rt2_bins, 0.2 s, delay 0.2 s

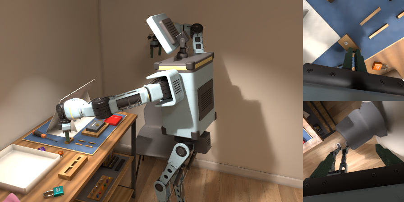R 436 -362 1259, 0 0 -100, 0 -100 0, 110. L 508 525 889, 1 1 -100, -81 59 0, 7. Base. Camera -604 1348 1728, 48 -78 -40, -84 -54 3

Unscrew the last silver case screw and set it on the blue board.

0 128 128 128 128 128 128 0 128 128 128 128 128 128 255 128 128 128
